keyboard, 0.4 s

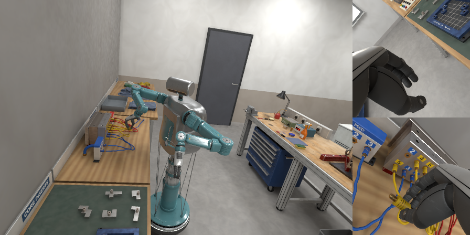R -301 774 1622, 3 100 8, -97 1 24, 10, tips 14 34 124, 22 59 125, 4 58 126. L 99 752 1015, 0 100 0, -9 0 100, 28, tips 15 -25 124, 21 -69 125, 4 -69 125. Base. Camera 989, 5 36 93, 99 -14 0

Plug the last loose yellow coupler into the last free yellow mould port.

R> a44 r12 w81 k2 e24 x10
